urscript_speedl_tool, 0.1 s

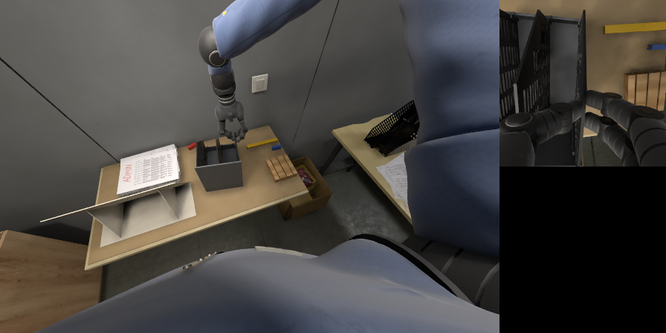R -67 547 526, 8 100 -3, 98 -8 18, 0, tips 0 -10 175, 15 10 177, -15 9 177. Base. Head -5 56. Camera 1730, 0 83 55, 100 0 0

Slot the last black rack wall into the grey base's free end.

speedl(in_tool([-0.002, -0.007, 0.064, 0.00, 0.00, 0.00]), a=5)
rq_move(255)
set_thumb([0.000, 0.000, 0.000])
set_index([0.000, 0.000, 0.000])
set_middle([0.000, 0.000, 0.000])
set_base([0.000, 0.000, 0.00])
set_head([0.00, 0.00])
